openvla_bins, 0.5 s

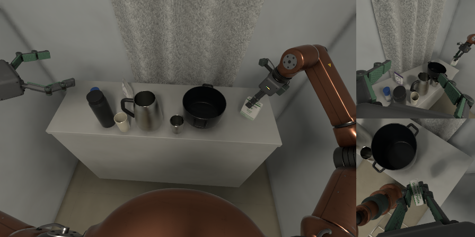R 324 -73 811, -18 42 89, 70 -58 41, 25. L -372 -163 592, 63 -40 67, 70 66 -27, 138. Camera 848, 0 -58 -81

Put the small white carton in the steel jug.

35 102 112 130 142 149 35 128 128 128 128 128 128 255
